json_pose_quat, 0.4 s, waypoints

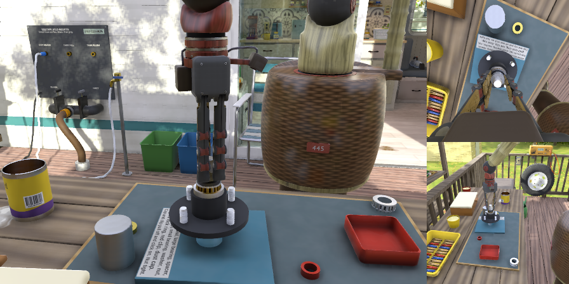R 634 -184 173, 0 0 -100, -87 -50 0, 32. Camera 1137 -26 400, -90 -27 -34, -28 96 -1
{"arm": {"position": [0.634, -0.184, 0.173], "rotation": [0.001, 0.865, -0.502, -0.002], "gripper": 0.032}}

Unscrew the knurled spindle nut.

{"arm": {"position": [0.634, -0.184, 0.178], "rotation": [0.000, 0.998, -0.066, 0.000], "gripper": 0.022}}
